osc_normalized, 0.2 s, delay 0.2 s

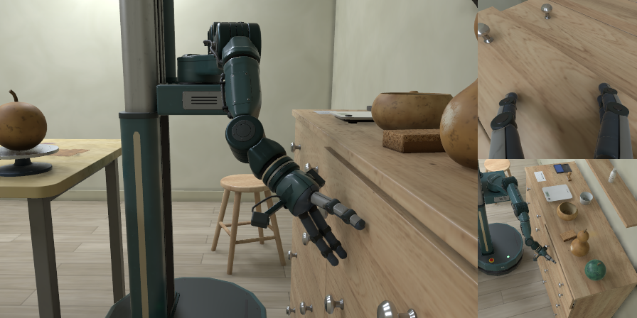R 334 -627 763, 63 -53 -56, -3 71 -70, 106, tips 0 -64 122, 10 63 123, -10 64 123. Camera 188 -1187 995, -2 98 -20, 100 2 0

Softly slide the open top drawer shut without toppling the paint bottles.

[0.035, -0.005, -0.001, 0.000, 0.000, 0.000, -1.00, 0.000, 0.000, 0.000, 0.000, 0.000, 0.000, 0.000, -0.010, 0.001]
